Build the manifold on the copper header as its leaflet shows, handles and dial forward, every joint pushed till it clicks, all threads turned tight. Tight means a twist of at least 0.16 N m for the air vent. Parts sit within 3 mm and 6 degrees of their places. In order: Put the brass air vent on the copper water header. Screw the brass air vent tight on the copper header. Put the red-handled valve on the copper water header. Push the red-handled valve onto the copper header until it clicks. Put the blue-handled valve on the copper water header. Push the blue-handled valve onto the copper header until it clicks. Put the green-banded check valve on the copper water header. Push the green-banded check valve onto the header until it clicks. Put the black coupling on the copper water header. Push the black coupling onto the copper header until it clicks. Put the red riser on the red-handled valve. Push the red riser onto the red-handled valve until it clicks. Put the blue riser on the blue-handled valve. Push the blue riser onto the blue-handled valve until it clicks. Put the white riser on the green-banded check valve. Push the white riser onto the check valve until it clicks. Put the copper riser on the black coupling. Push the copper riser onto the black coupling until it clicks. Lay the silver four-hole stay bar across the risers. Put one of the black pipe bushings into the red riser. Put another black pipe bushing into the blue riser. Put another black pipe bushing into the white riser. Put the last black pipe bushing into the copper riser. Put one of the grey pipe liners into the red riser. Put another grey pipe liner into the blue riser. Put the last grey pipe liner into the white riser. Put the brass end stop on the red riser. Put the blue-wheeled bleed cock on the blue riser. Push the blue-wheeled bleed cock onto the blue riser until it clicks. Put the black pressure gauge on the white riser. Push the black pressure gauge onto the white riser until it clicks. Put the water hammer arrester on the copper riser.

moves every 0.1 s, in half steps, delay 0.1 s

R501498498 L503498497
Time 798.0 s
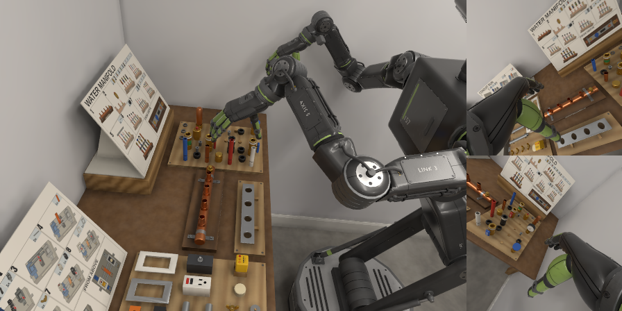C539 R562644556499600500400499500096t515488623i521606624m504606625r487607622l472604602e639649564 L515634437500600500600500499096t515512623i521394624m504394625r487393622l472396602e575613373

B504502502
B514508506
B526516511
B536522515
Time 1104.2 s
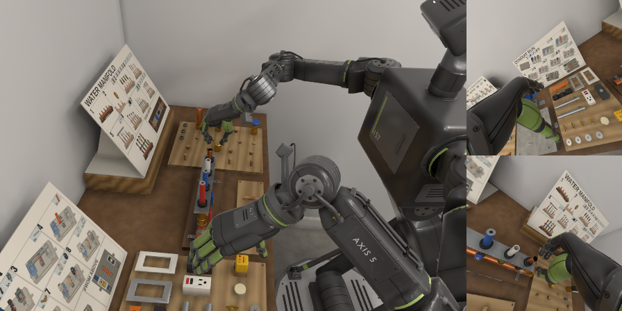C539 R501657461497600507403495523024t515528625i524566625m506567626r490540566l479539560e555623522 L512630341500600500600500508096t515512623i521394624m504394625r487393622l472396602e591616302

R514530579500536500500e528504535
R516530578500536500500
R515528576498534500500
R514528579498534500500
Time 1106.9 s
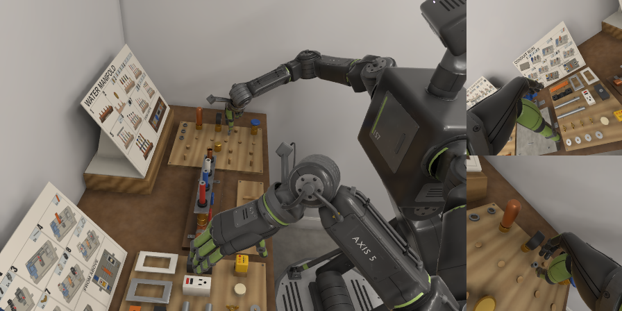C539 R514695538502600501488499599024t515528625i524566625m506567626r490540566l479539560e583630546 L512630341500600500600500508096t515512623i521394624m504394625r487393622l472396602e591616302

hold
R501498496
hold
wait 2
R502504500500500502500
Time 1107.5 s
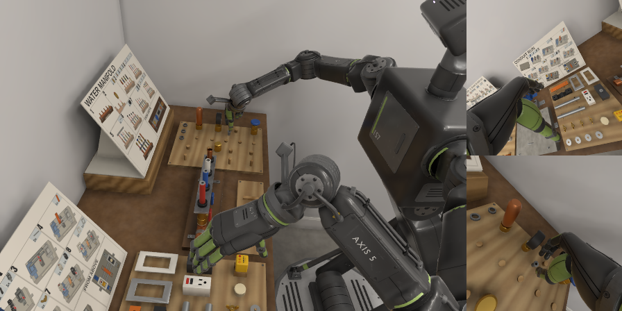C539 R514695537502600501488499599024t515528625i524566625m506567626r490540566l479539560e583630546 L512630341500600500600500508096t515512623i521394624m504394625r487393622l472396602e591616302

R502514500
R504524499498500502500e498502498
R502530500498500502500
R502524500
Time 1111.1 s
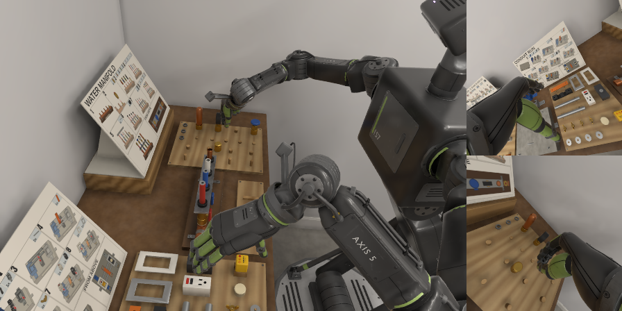C539 R509677512498600502476497597002t515538625i524556626m506554625r490542559l478541554e573628540 L512630341500600500600500508096t515512623i521394624m504394625r487393622l472396602e591616302

R485458405502488502500e437464449
R485456405502488502500e434444444
R485458407502486500500e439440441
R485458403502486500500e444442436
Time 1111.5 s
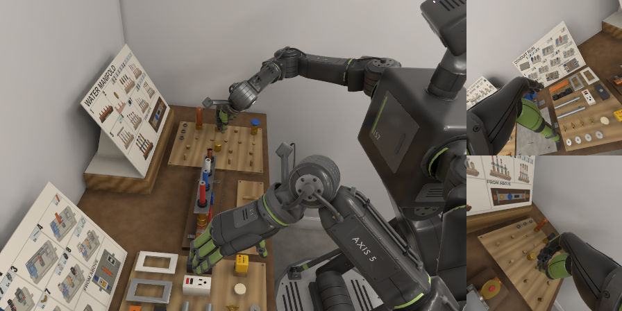C539 R505668491498600504467495594002t515538625i524556626m506554625r490542559l478541554e560622529 L512630341500600500600500508096t515512623i521394624m504394625r487393622l472396602e591616302

R485460405502488500500e449442429
R485458405502488502500e454436424
R485458405502486502500e461428418 Le498498500
R485458405502486500500e470424414
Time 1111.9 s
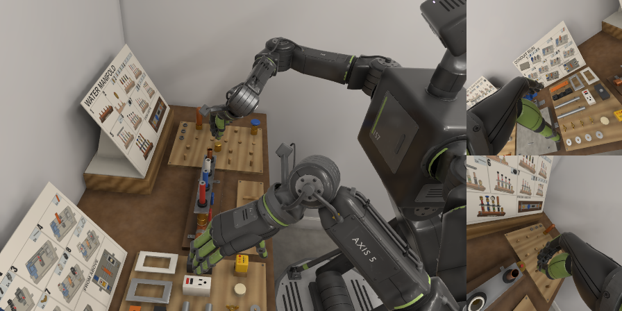C539 R501659470497600506458493591002t515538625i524556626m506554625r490542559l478541554e549608514 L512630341500600500600500508096t515512623i521394624m504394625r487393622l472396602e591616302

R485460405502486500500e477430407
R483462407502486502500e487430405
R486480421500488502500e495442415
R491500436500492500500e497468425
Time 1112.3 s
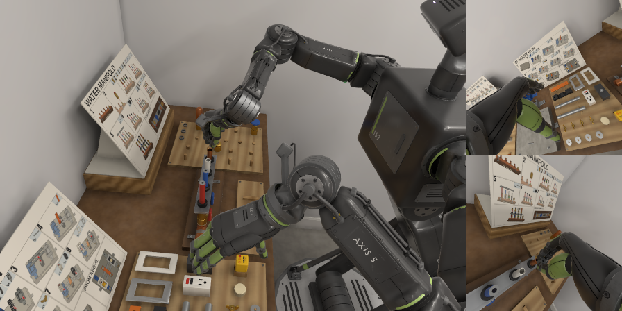C539 R498652451496600508450491586002t515538625i524556626m506554625r490542559l478541554e544592494 L512630341500600500600500508096t515512623i521394624m504394625r487393622l472396602e591615302

R495516466500496500500e497494456
R498522488
R500516502
R503504504
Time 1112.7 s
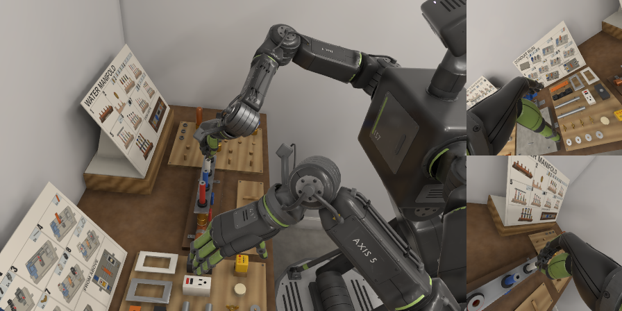C539 R496655442495600508447491584002t515538625i524556626m506554625r490542559l478541554e543589483 L512630341500600500600500508096t515512623i521394624m504394625r487393622l472396602e591615302

hold
hold
hold
hold
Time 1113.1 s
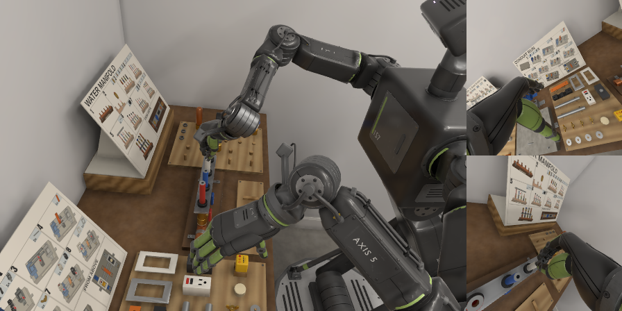C539 R496655442495600508447491584002t515538625i524556626m506554625r490542559l478541554e543589483 L512630341500600500600500508096t515512623i521394624m504394625r487393622l472396602e591615302

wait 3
R503498504
R503498505
hold
hold
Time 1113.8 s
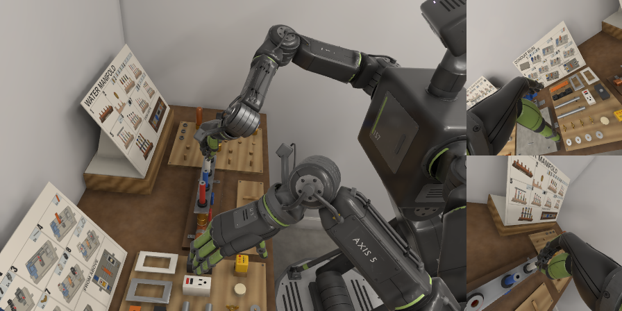C539 R496655442495600508447491584002t515538625i524556626m506554625r490542559l478541554e543589484 L512630341500600500600500508096t515512623i521394624m504394625r487393622l472396602e591615302

hold
R503500504
R503506504
R503510505498500502500
R503510504
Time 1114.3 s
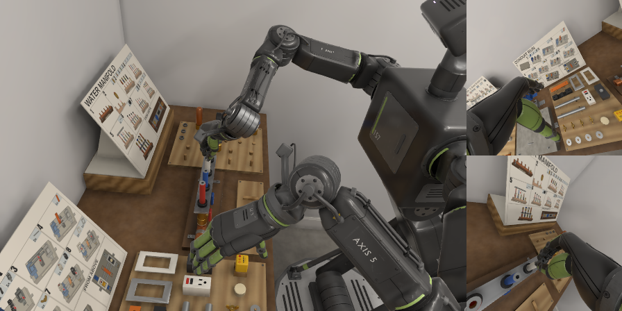C539 R496656442495600508447491584002t515538625i524556626m506554625r490542559l478541554e543590484 L512630341500600500600500508096t515512623i521394624m504394625r487393622l472396602e591615302

R503510504
R502510502
R502508502
hold
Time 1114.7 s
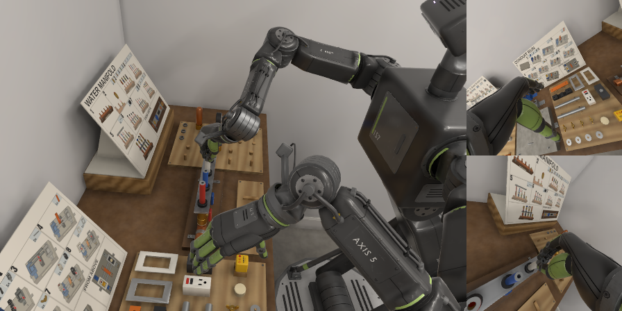C539 R496658443494600507447491584002t515538625i524556626m506554625r490542559l478541554e543591484 L512630341500600500600500508096t515512623i521394624m504394625r487393622l472396602e591615302

hold
hold
R500500502t500504499i500498499m500498499
R500502502t500499500i500499500m500499500
R502502502t500498500i500502500m500502500
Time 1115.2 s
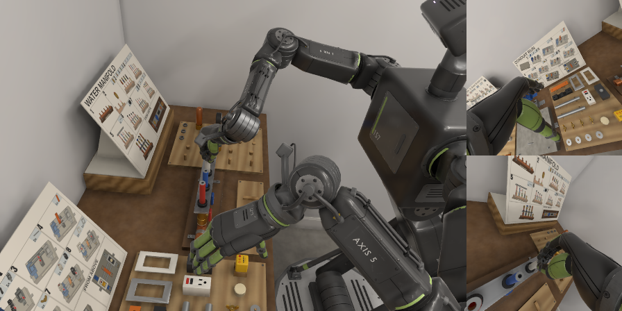C539 R496659443494600507447491584002t515538625i524556626m507554625r490542559l478541554e543592484 L512630341500600500600500508096t515512623i521394624m504394625r487393622l472396602e591615302

R502504502t500496500i500505500m500505500
Rt500492499i500509499m500511500r500500502l500500501
Rt500493500i500507500m500512501l500500502
Rt500496500m500512502l500500503
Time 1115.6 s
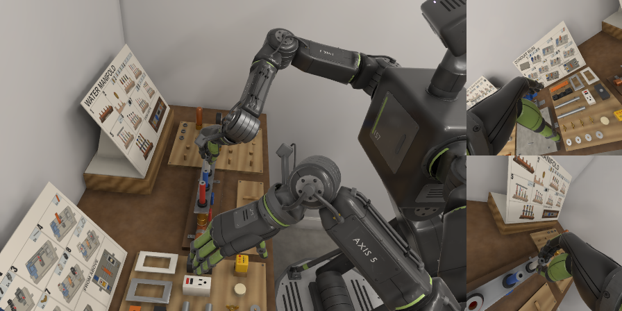C539 R496660442494600507447491584011t515533625i524561625m506557624r490542559l478541554e543592484 L512630341500600500600500508096t515512623i521394624m504394625r487393622l472396602e591615302

R503498504m500503500r500500502l500500502
R503496504m500498500l500500502
R503484504t500501500r499500502
R503472505r499500502
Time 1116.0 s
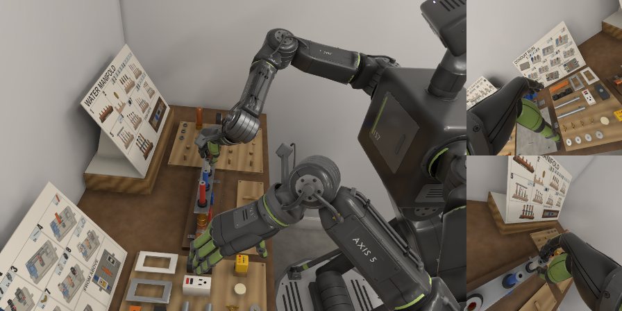C539 R496660443494600507447491584022t515529625i524565625m506566625r490542562l478541557e543592484 L512630341500600500600500508096t515512623i521394624m504394625r487393622l472396602e591615302

R505466524500498500500r500500502l500499501
R506470548500498498500t500494500i500505500m500506500e511476545
R509492576498498498500t500490500i500509500m500509500r500499501e514484569
R511518594497496496500m500508500r500499501l501500501e517500584
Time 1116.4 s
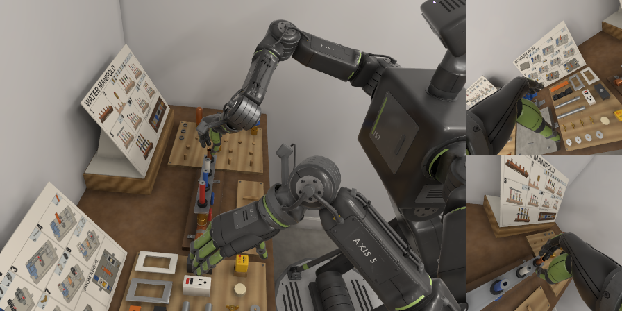C539 R497654449495600507446491584027t515526625i524568625m506568625r490542564l478540558e544588490 L512630341500600500600500508096t515512623i521394624m504394625r487393622l472396602e591615302

R512528602497496496500e522510589
R512532602497496496500t500499500r500499501l501499501e528512588
R512530600496496499500e534512587
R512528598498496498500r500500501e537516582
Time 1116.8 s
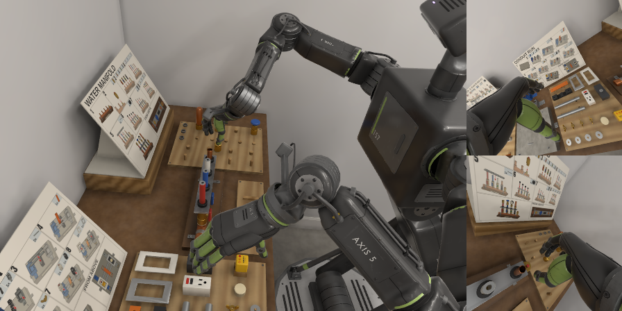C539 R499660471497600504443495582039t515520625i524574625m506574625r490540566l479539559e549589509 L512630341500600500600500508096t515512623i521394624m504394625r487393622l472396602e591615302

R512530600497496496500e542516579
R512532598497496496500e545516573
R511534598498496498500e549520570
R511538594498496498500e550524563
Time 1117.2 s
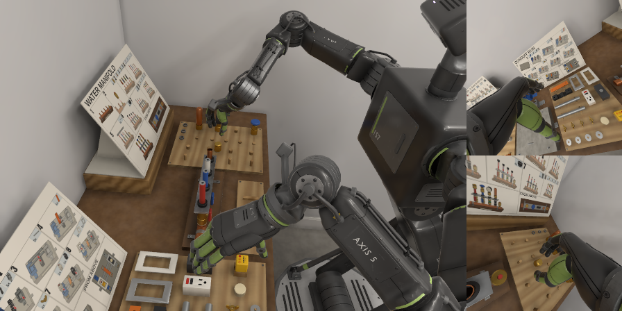C539 R501667493498600502440497580039t515520625i524574625m506574625r490540566l479539560e558592527 L512630341500600500600500508096t515512623i521394624m504394625r487393622l472396602e591615302

R511554584498496498500e543538553
R510566567498498498500e532550538
R507570544e514542518
R503568524500498500500e498530500
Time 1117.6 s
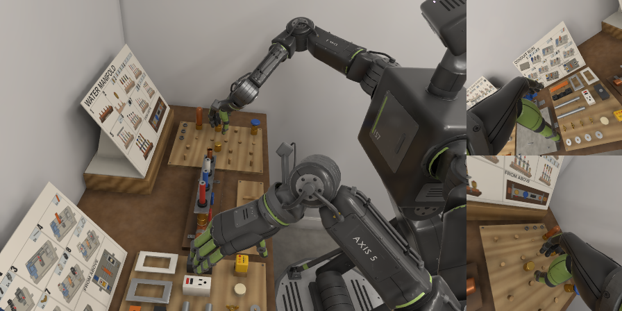C539 R503681510500600500439500579039t515520625i524574625m506574625r490540566l479539560e568600539 L512630341500600500600500508096t515512623i521394624m504394625r487393622l472396602e591615302

R502550508
R502532502
R502512500
hold
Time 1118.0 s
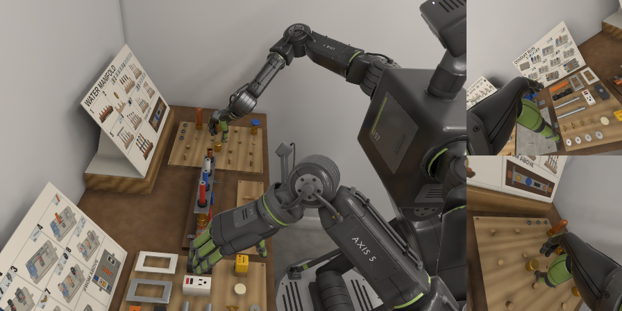C539 R503691512500600501438500578039t515520625i524574625m506574625r490540566l479539560e567605539 L512630341500600500600500508096t515512623i521394624m504394625r487393622l472396602e591616302

hold
hold
R502498500
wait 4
R502498498
hold
hold
hold
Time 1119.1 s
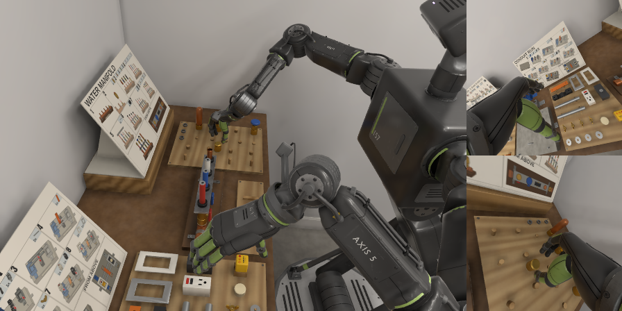C539 R503691511500600501438500578039t515520625i524574625m506574625r490540566l479539560e567606538 L512630341500600500600500508096t515512623i521394624m504394625r487393622l472396602e591616302

R502508500
R502520498498500502500
R502530498
R502536500
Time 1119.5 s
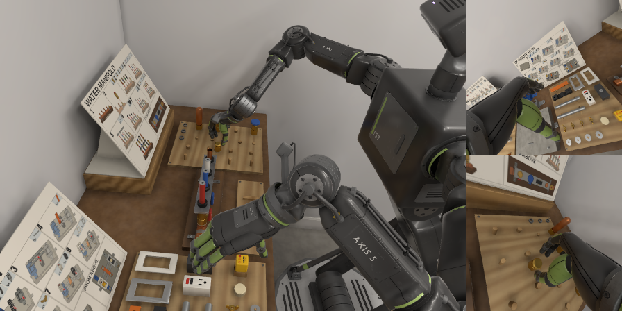C539 R503694511499600500438499578039t515520625i524574625m506574625r490540566l479539560e566607538 L512630341500600500600500508096t515512623i521394624m504394625r487393622l472396602e591616302

R502532500
R502524500
R502512500
hold
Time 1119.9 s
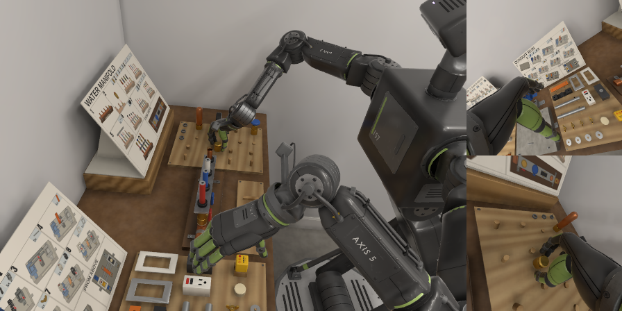C539 R503701511499600500438499578039t515520625i524574625m506574625r490540566l479539560e565611537 L512630341500600500600500508096t515512623i521394624m504394625r487393622l472396602e591616302

hold
Rt500506500i500495500m500495500
hold
Rt500505500i500494500m500495500
Rt500505500i500494500m500495500
